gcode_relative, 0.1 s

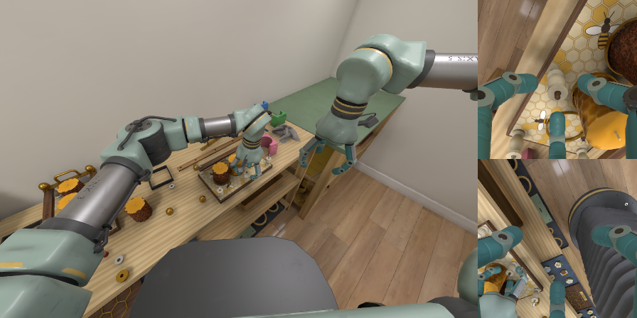R 406 -256 224, 0 0 -100, -93 37 0, 77, tips 0 -47 146, 40 23 146, -40 23 146. L 513 -65 68, 7 5 -100, -10 99 4, 46, tips 0 31 147, 27 -15 146, -26 -15 147. Base. Head -4 45. Camera 108 -8 548, 70 -4 -71, -6 -100 0

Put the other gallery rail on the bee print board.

T1 G91 G1 X0.0 Y0.0 Z0.0 A0.0 B0.0 C0.0 S78.0
T2 G91 G1 X0.0 Y3.0 Z21.2 A0.1 B0.6 C-2.5 S45.6
